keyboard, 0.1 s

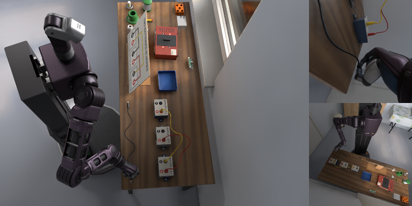R -18 1464 177, 8 78 -62, 99 -11 -1, 2, tips 14 27 91, 16 46 93, 5 38 53, -9 36 47, -18 35 43. Base. Camera 1503, 6 92 38, 100 -7 0

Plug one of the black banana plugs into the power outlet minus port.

> d7 r4 w12 i4 e3 l3 x2 thumb 0 -2 1 index 0 1 1
